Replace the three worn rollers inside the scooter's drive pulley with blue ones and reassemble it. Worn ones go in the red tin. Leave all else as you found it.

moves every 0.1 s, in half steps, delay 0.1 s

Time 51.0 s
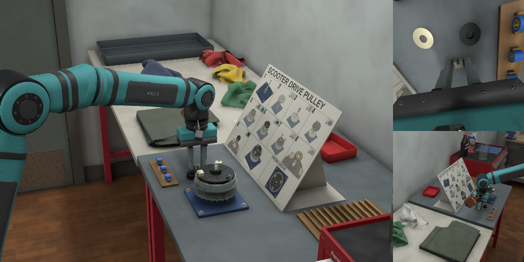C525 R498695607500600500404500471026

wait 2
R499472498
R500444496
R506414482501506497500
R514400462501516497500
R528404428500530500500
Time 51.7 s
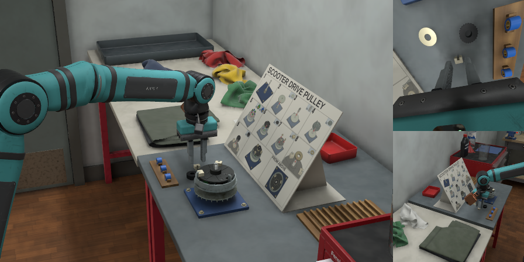C525 R498688606500600500404500471026

R540412399500544500500
R549424380500552500500
R552428374500554500500
R547438385500548500500
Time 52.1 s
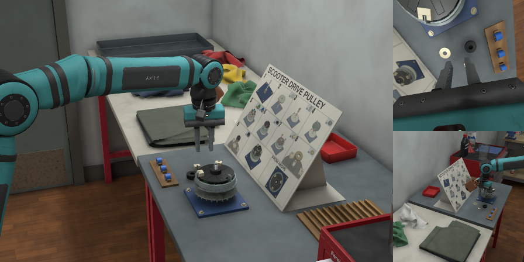C525 R504673592500600500400500493026

R540456403500542500500
R527484435499528498500
R514508462497516499500
R504516483
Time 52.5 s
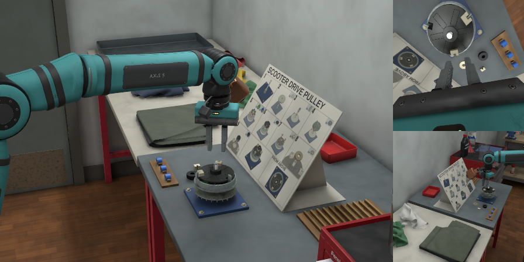C525 R512665574500600501402500519026

hold
R499502498500500500500
hold
hold
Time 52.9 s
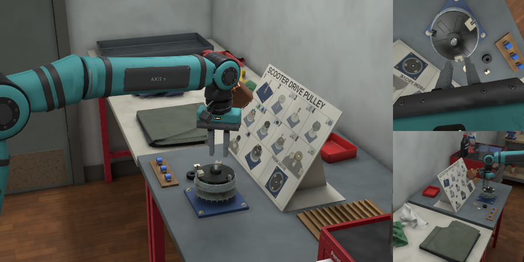C525 R513667572500600500402500522026

hold
hold
hold
R496496502
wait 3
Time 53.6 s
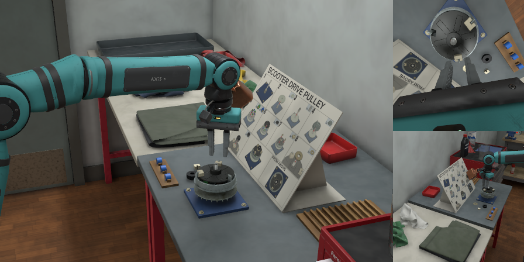C525 R513667572500600500402500522026

hold
R499516498
R499534498
R497542499
R497534499
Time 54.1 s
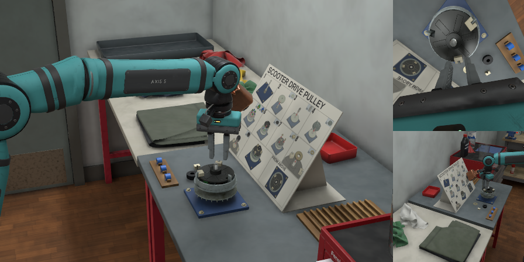C525 R513671572500600500402500522026

R497516499
hold
hold
R497498499500500500474
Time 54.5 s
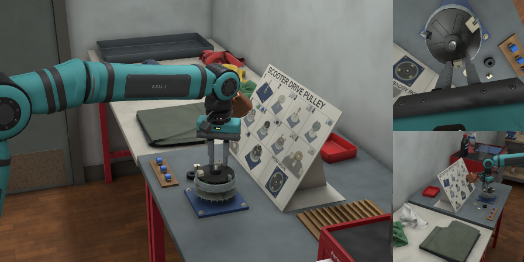C525 R513674572500600500402500522026

hold
hold
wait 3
R499474498
R496452502
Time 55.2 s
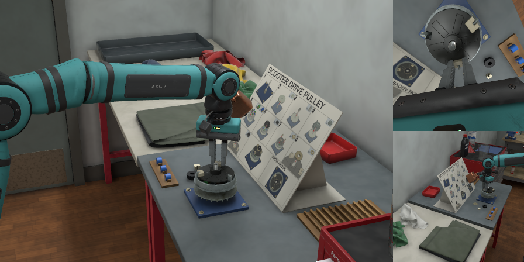C525 R513674572500600500402500522017

R490442513500504500500
R479452528500512500500
R461484557500522500500
R444512584500530500500
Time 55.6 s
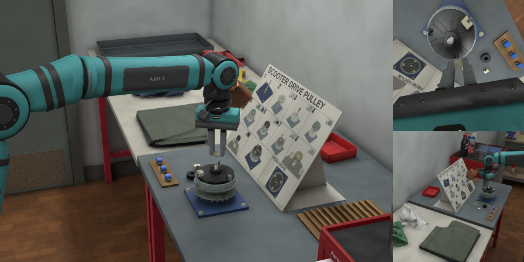C525 R511666574500600500403500524017

R427536606500538500500
R421546617500542500500
R418548621502544499500
R419550618502544499500
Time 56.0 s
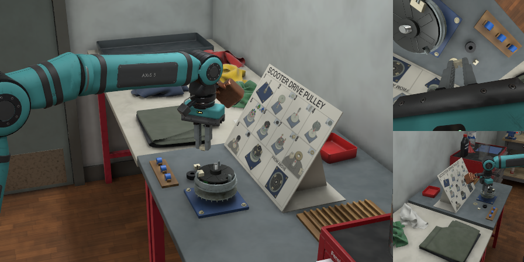C525 R501671590500600499410500544017

R429562605502538499500
R441574587500532500500
R461584557500522500500
R476582532
